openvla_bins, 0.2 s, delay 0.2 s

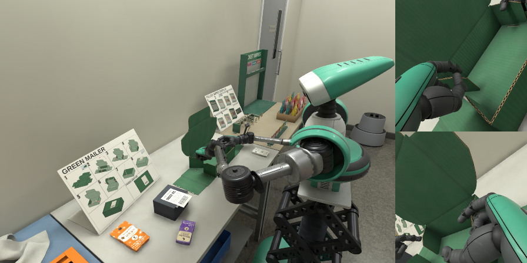R 151 82 1409, -58 41 -70, -82 -27 51, 29, tips 23 16 124, 18 78 126, 6 43 73, -10 41 65, -22 39 59. L 42 172 1218, -7 82 56, 44 53 -73, 0, tips 33 -78 94, 29 -111 121, 5 -40 64, -10 -38 59, -22 -37 54. Base. Camera 758, -1 -90 -43

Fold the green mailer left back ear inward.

128 128 128 128 128 128 95 128 128 128 128 128 128 128 128 128 128 128 128 128 128 128 115 130 118 128 167 147 0 128 128 128 129 129 128 128 128 128 128 128 128 128 128 128 128 128 128
